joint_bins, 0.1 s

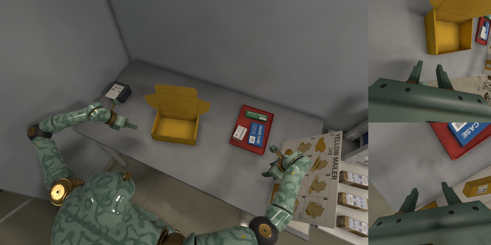R joints 125 58 -107 52 -103 109 -110, 622 -505 101, 8 22 -97, 93 -36 0, 60. L joints 125 66 -88 122 -102 81 34, 529 208 166, 33 -42 -84, -8 -90 42, 35. Torso joints 144. Base. Camera 213 -281 1029, 45 25 -86, 43 -90 -4

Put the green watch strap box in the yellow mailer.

128 128 128 127 128 128 128 139 128 128 128 128 128 128 128 81 128 128 128 128
